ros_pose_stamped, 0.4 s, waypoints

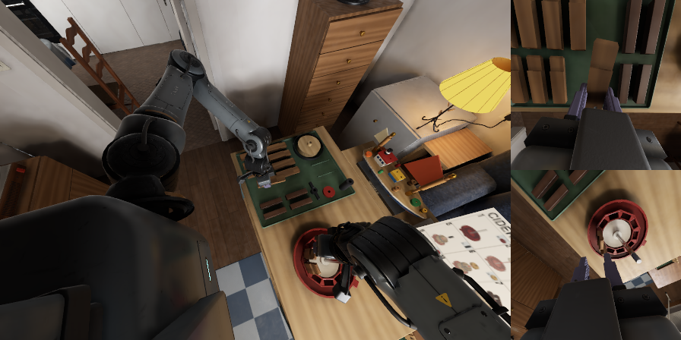R 371 8 278, 0 1 -100, 91 -42 0, 30. L 321 322 108, 22 -3 -97, -13 -99 0, 33. Base. Camera 180 59 824, 14 42 -90, 95 -32 0
right_pose: {position: {x: 0.3715, y: 0.0082, z: 0.2784}, orientation: {x: -0.844, y: -0.537, z: -0.001, w: 0.003}}
right_gripper: {position: 0.0300}
left_pose: {position: {x: 0.3211, y: 0.3225, z: 0.1076}, orientation: {x: 0.992, y: -0.063, z: 0.113, w: 0.007}}
left_gripper: {position: 0.0329}
base: {forward: 0.0000, left: 0.0000, turn_left: 0.000}

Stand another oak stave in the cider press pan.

right_pose: {position: {x: 0.3770, y: 0.0753, z: 0.3193}, orientation: {x: -0.945, y: -0.328, z: 0.002, w: -0.001}}
left_pose: {position: {x: 0.3441, y: 0.2644, z: 0.1368}, orientation: {x: 0.945, y: -0.169, z: 0.273, w: 0.054}}
left_gripper: {position: 0.0002}
base: {forward: 0.0000, left: 0.0001, turn_left: 0.000}
